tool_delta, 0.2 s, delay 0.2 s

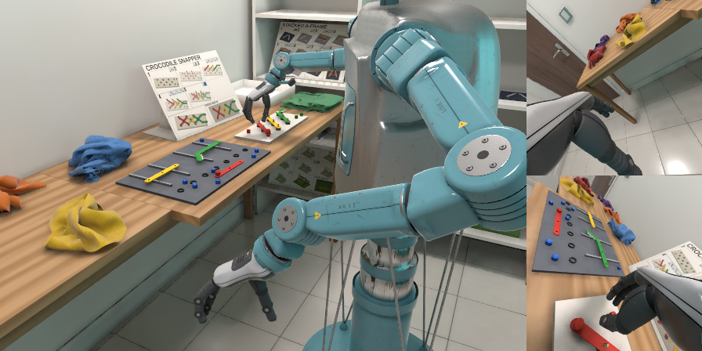R -21 493 1609, -1 100 -1, -97 -1 -26, 27, tips 15 26 125, 24 68 126, 7 68 125. L -46 542 619, 0 100 0, 100 0 -7, 96, tips 15 12 123, 21 -106 124, 4 -106 125. Base. Camera 569, 0 41 91, 100 0 0

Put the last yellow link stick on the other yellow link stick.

R564582490499500517501t500500500i500500500m500500500 L500500500500500500500 B500500500
